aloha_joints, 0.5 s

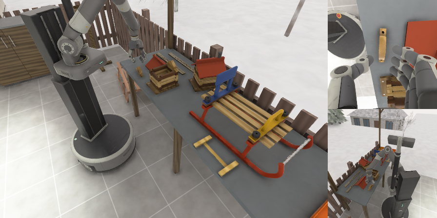R joints -33 39 45 120 -57 45 44, 210 438 137, 0 1 -100, 61 79 0, 41, tips 0 -33 176, 30 31 178, 0 31 178, -30 31 178. Torso joints 791. Base. Camera 1053 -654 867, -35 63 -69, 88 47 -2
[-0.580, 0.684, 0.781, 2.086, -0.987, 0.794, 0.770, 0.27, 0.000, -0.033, 0.176, 0.030, 0.031, 0.178, 0.000, 0.031, 0.178, -0.030, 0.031, 0.178, 0.791, 0.000, 0.000, 0.000]

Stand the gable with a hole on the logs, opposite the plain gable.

[-0.597, 0.705, 0.755, 2.087, -1.006, 0.768, 0.795, 0.20, 0.000, -0.022, 0.173, 0.030, 0.025, 0.177, 0.000, 0.025, 0.177, -0.030, 0.026, 0.177, 0.791, 0.000, 0.000, 0.000]
